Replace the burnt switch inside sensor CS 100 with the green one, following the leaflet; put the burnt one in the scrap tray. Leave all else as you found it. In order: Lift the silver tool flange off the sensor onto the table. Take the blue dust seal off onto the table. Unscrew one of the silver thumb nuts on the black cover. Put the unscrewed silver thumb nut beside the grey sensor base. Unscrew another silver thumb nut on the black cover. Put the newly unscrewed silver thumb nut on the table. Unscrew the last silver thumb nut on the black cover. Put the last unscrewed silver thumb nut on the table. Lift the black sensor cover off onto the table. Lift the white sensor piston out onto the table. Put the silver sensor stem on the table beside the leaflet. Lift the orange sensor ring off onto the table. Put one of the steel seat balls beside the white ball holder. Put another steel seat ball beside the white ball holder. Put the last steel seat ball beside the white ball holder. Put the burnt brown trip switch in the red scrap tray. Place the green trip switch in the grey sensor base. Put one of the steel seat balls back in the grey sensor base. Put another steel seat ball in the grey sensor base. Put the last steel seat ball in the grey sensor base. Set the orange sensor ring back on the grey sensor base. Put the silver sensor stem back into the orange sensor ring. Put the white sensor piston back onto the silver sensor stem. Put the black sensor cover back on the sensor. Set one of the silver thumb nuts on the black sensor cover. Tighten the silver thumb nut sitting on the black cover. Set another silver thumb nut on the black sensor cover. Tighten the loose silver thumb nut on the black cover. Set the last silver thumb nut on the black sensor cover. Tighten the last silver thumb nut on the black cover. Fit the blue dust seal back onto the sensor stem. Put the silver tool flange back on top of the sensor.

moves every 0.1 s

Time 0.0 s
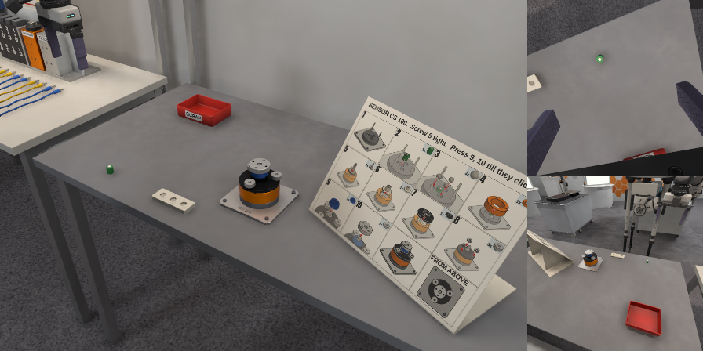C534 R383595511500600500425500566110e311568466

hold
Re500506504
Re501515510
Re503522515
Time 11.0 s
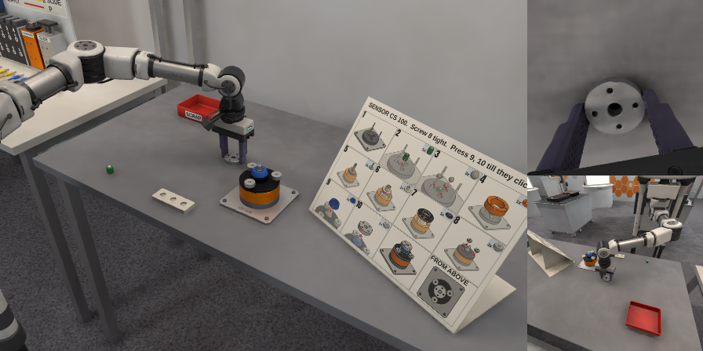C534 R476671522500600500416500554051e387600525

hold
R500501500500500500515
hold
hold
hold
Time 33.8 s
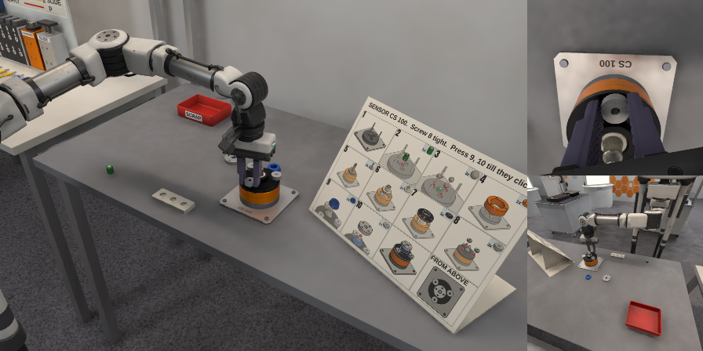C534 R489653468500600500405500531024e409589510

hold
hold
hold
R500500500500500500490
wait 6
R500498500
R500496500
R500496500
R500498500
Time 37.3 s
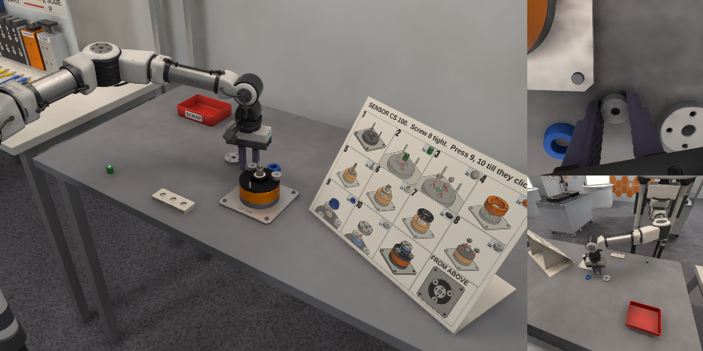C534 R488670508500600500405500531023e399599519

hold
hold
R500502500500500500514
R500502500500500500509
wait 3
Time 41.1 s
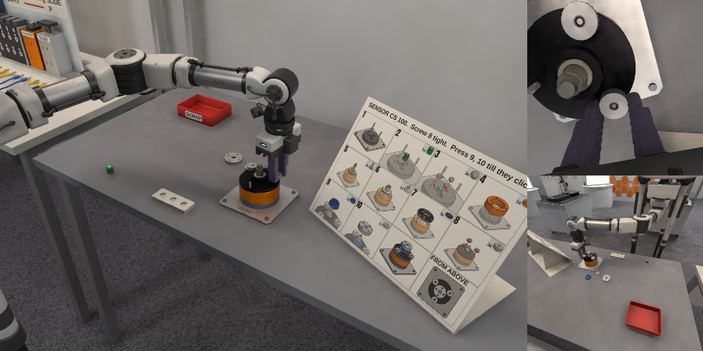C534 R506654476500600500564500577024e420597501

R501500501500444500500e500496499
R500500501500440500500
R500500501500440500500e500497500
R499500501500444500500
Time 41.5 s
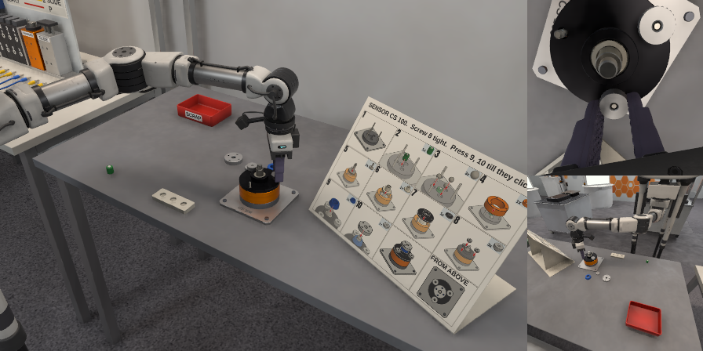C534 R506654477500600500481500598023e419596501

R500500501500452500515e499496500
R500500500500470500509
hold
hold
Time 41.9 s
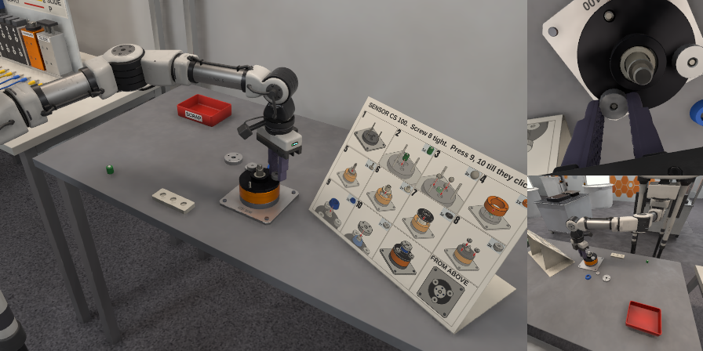C534 R506654477500600500439500579023e419595501

hold
hold
hold
hold
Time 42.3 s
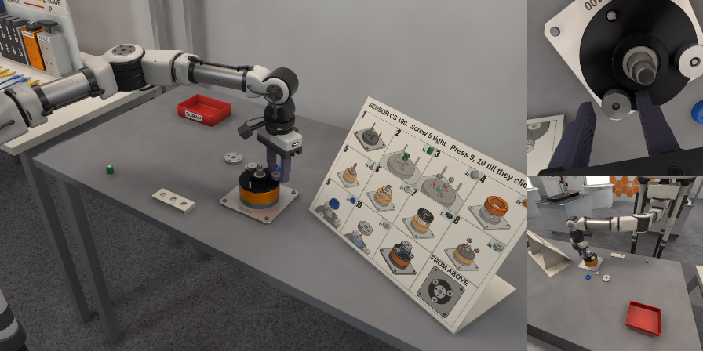C534 R506654477500600500440500580038e419595501

hold
hold
R500500501
R503500503
R507500506
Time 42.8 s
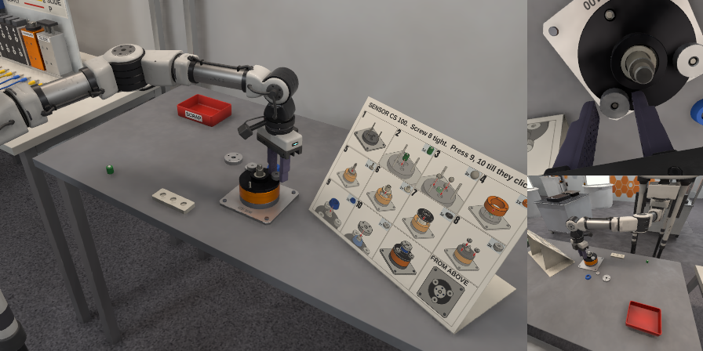C534 R507654477500600500440500580032e420595501

R512500507
R515500504
R519500489
R518500472500500500500
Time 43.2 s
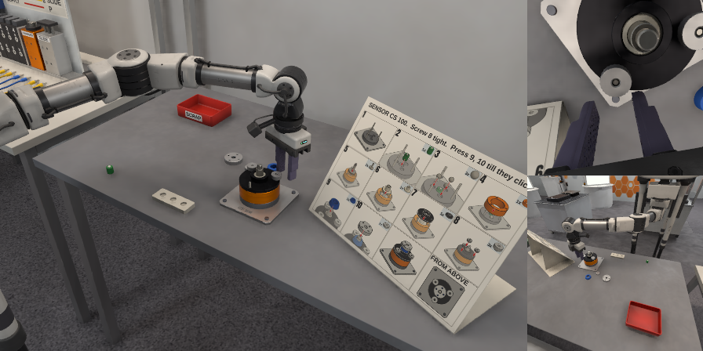C534 R511654479500600500440500580032e424596496

R499500462e506496491
R478499465e490492512
R473499483
R483500501
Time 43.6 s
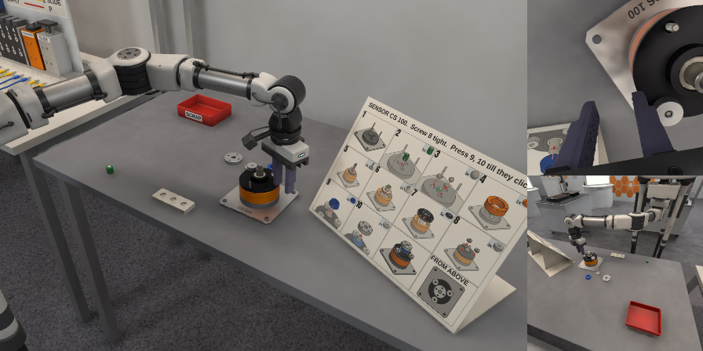C534 R508654465500600501440500580032e423594496

R502501511
R515501511
R520500515
R518500518
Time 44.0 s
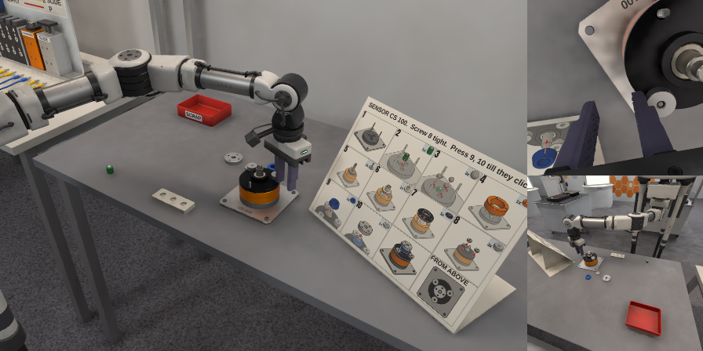C534 R511654468500600500440500580032e425596494

R514500510
R508500498
R491500482e495495505
R475500477e486491518
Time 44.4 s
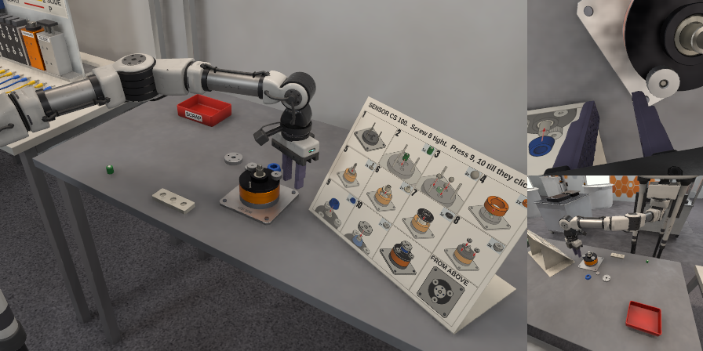C534 R515654470500600500440500580032e427596492

R473500488
R483500503
R502500511
R515500511
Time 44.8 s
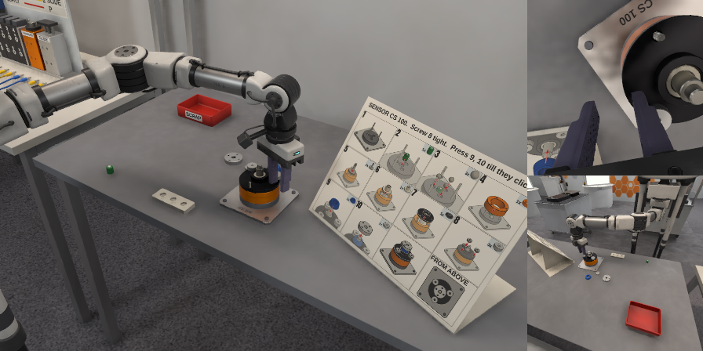C534 R507654467500600500440500580032e422594498

R521500515
R518501518
R514501510
R508501498
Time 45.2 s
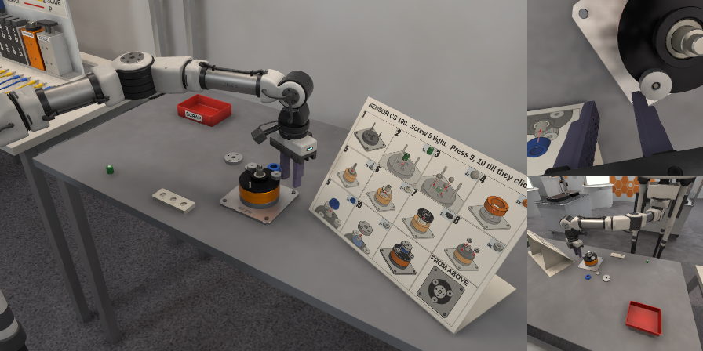C534 R514654472500600500440500580032e426596492

R491500482
R475500477e487493518
R473499488e484491521
R484499503
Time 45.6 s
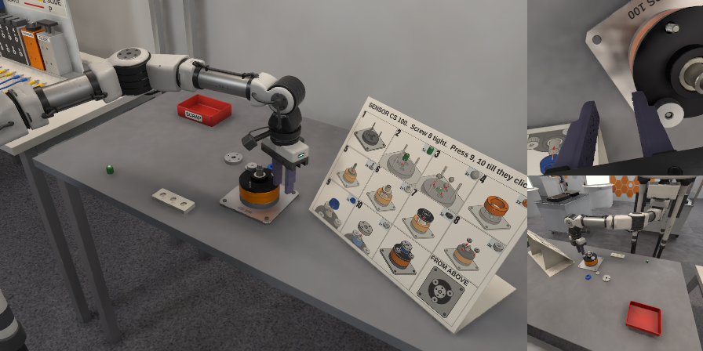C534 R508654465500600501440500580032e423594497

R502501510
R515501511
R520501515
R518501518
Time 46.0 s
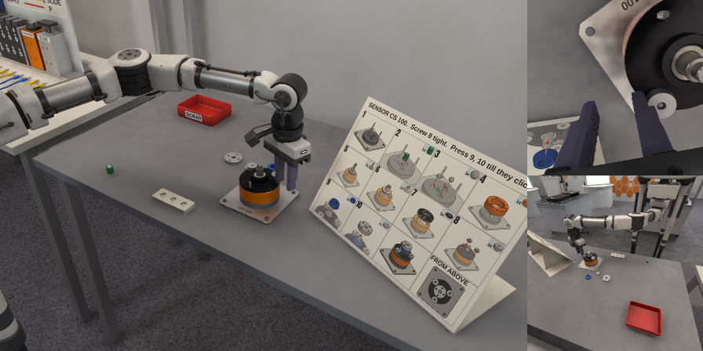C534 R510654468500600500440500580032e425595495

R514501510
R508501498
R491500483
R475499476e488493517
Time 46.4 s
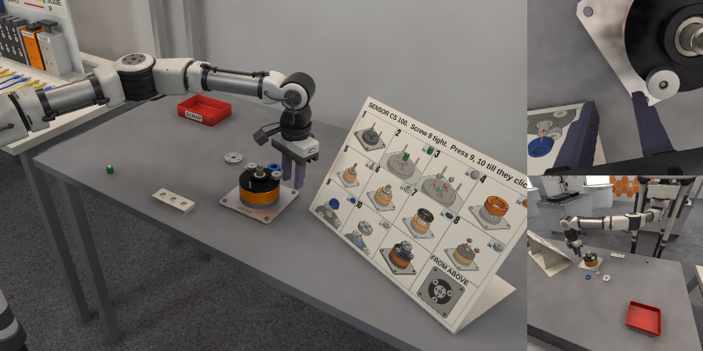C534 R514654469500600500440500580032e427596492

R474499488e483491521
R484500502e489496514
R502501511e498500502
R515500511e508503490
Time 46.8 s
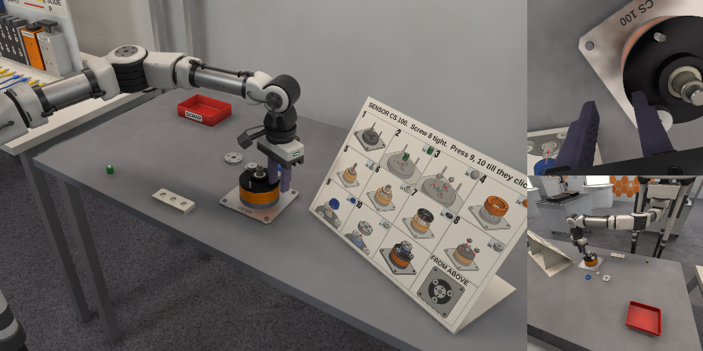C534 R507654467500600500440500580032e422594498

R521500515
R518500519
R514500509
R508501498
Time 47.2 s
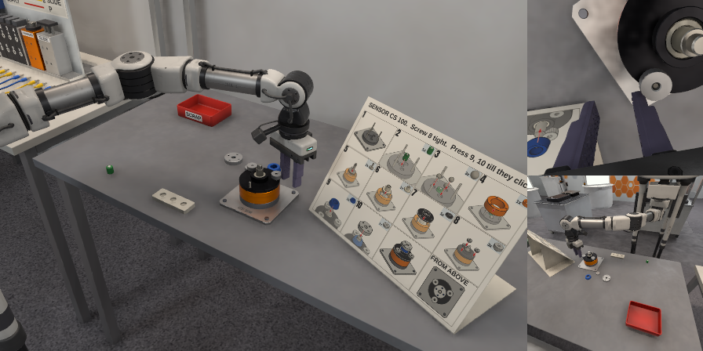C534 R514654472500600500440500580032e426596492

R491501482
R475500476e487494518
R473499488e485494521
R484499503e489495514
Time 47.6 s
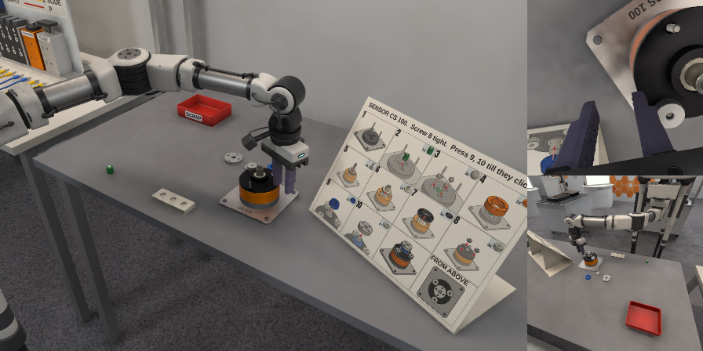C534 R508654465500600501440500580032e423594497

R502501510
R515500511
R520500515
R518500518
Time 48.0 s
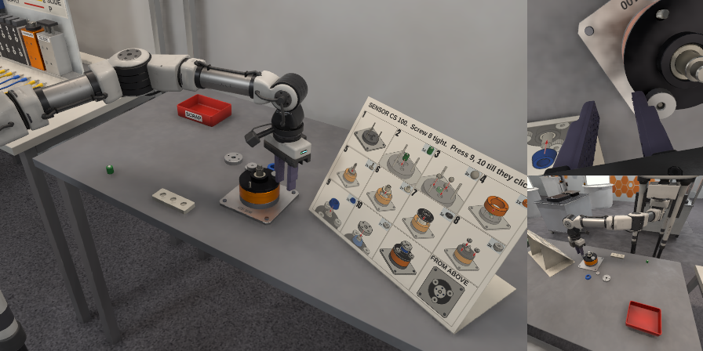C534 R512654469500600500440500580031e425595495

R514501509
R508501497
R491500482
R475499477e487494518
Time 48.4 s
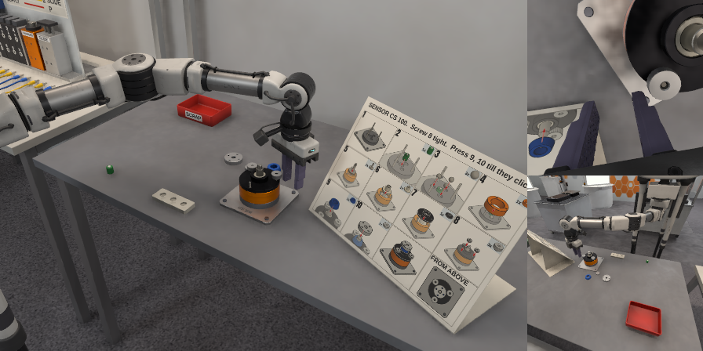C534 R514654468500600500440500580032e427596492

R474499488e483491521
R484500503e489495514
R502501510
R515500511
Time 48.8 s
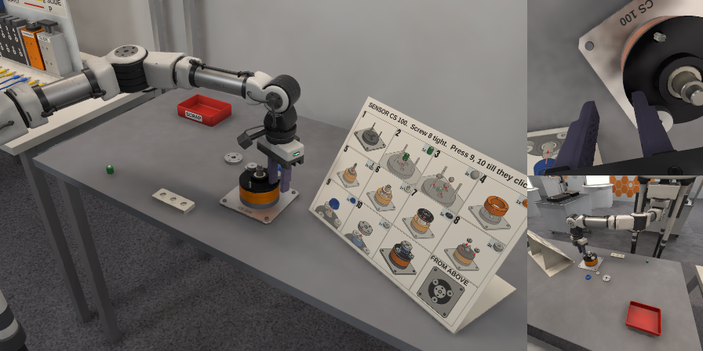C534 R507654467500600500440500580032e422594498

R521500514
R518500518
R514501509
R511501499
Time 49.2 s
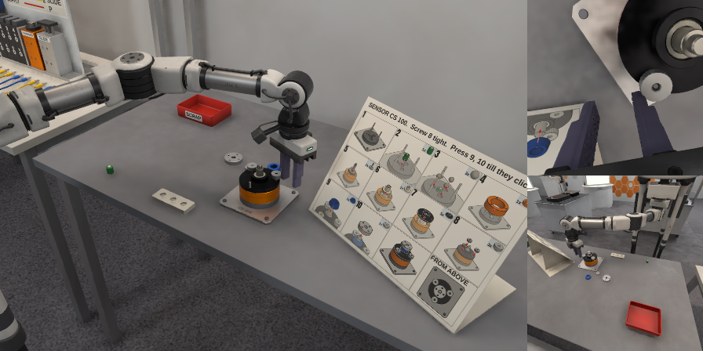C534 R514654472500600500440500580032e427596492

hold
R503499496
hold
hold
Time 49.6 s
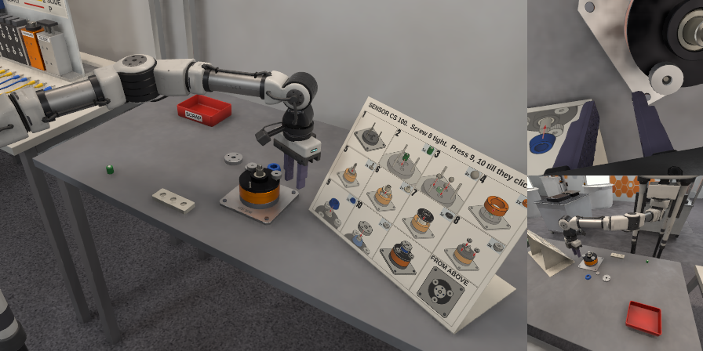C534 R516654470500600500440500580032e428596490

R500500500
hold
hold
R484500489e492496513
R471500481e484493523
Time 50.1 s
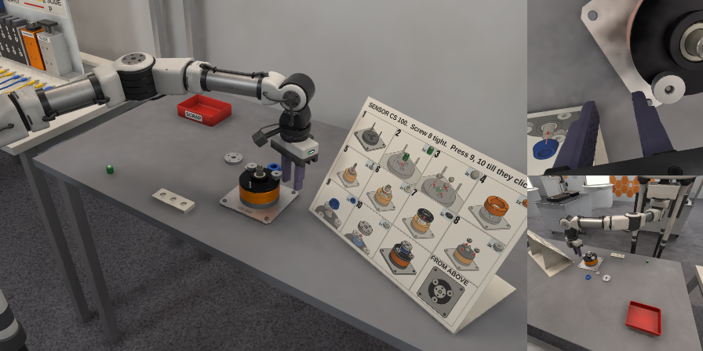C534 R513654467500600500440500580032e427596491

R471499488e481492524
R484500503
R502501510
R515501511
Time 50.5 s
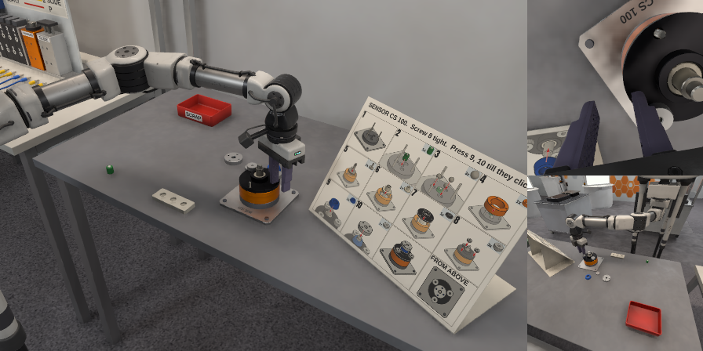C534 R507654467500600500440500580032e422594498

R520500516
R518501519
R514501511
R508501498
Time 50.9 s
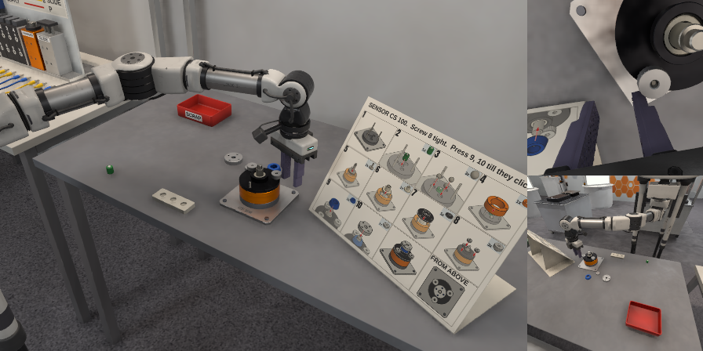C534 R515654472500600500440500580032e426596492

R491500482
R475499476e488493517
R473499488e484492521
R484499503
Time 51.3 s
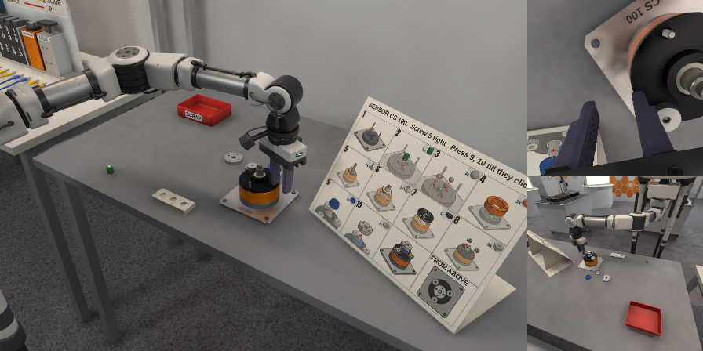C534 R508654465500600501440500580032e423594497

R502501510
R516501510
R521501515
R518501519
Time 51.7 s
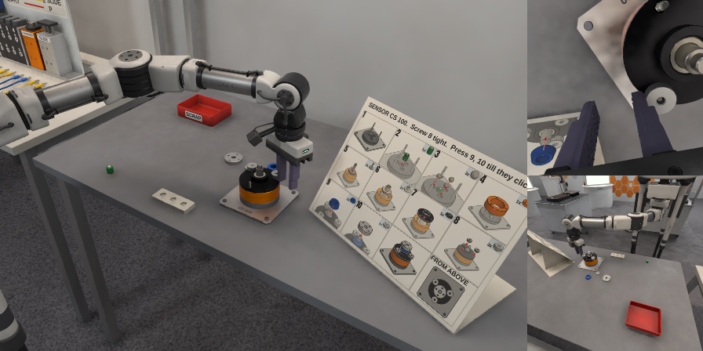C534 R512654469500600500440500580032e425595494

R514501510
R508501498
R491500482e497495504
R475499477e487493518
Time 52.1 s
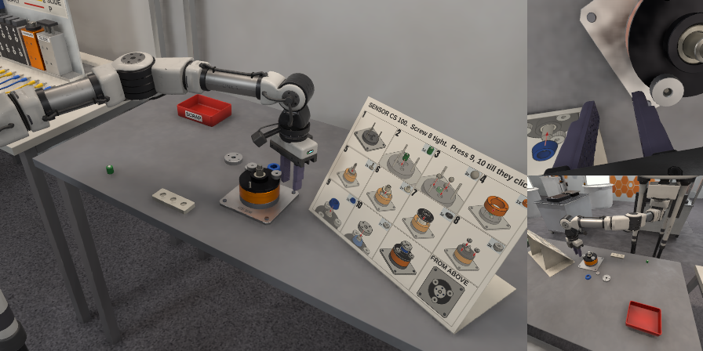C534 R514654469500600500440500580032e427596492

R473499488e485495521
R484500503e488498515
R502501510e498501502
R515501511e508502490
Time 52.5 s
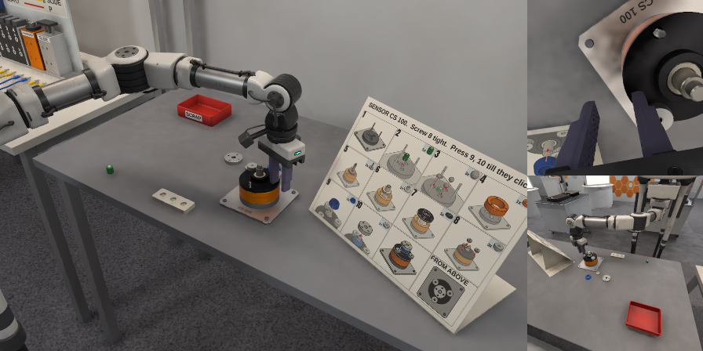C534 R508654467500600500440500580032e422594498

R520501515
R518501519
R514501510
R508501499
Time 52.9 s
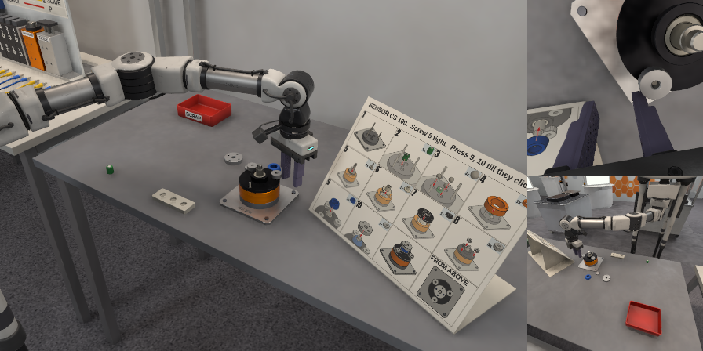C534 R514654472500600500440500580032e426596492

R491500483
R475499476e486494518
R474499488e485493520
R484500503
